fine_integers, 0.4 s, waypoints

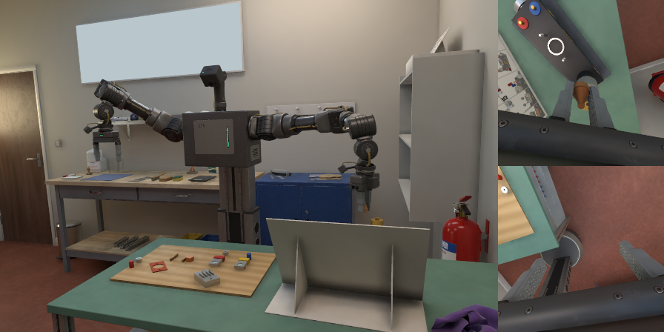R 453 -364 391, 0 0 -100, 0 -100 0, 110. L 397 726 219, 0 -2 -100, -87 49 -1, 23. Base. Camera 1714 855 557, -91 -39 -14, -39 92 -4
45342,-36423,39056,31415,-1,6,11000,39677,72639,21869,15876,-27032,249,2256,0,0,0

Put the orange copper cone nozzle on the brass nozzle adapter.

45410,-36476,39033,31416,-1,5,11000,39605,76913,20795,17564,-26056,63,0,-4,-1,3
